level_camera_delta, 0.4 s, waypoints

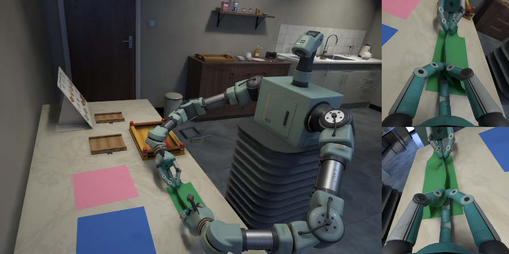R -6 659 838, 44 43 -79, -71 71 -1, 0, tips 0 -9 148, 5 4 148, -6 5 149. L 57 658 693, -28 43 86, 48 -71 51, 1, tips 0 4 148, 7 -8 148, -8 -7 148. Base. Camera 693, 4 43 90, 100 -9 0

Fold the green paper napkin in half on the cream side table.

R496502500507503495512t500493498i509505499m492504498 L497502497499497491511t500512499i507500499m494499499 B500500500
